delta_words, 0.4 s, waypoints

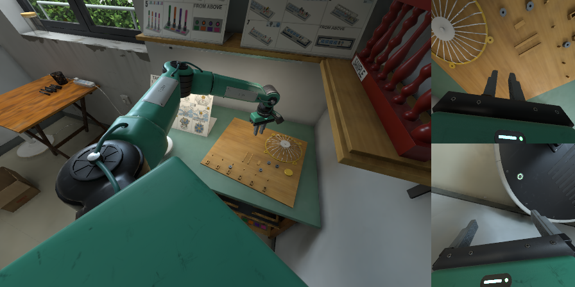R 118 1037 -391, -1 100 1, -8 -1 100, 110. L 221 559 569, 0 100 -1, -94 -1 -33, 23. Base. Head 46 49. Camera 1473, 0 75 66, 100 0 0

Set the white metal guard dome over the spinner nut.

R left 1 L right 117 down 21 near 1 cw 2 B500499500 E499500
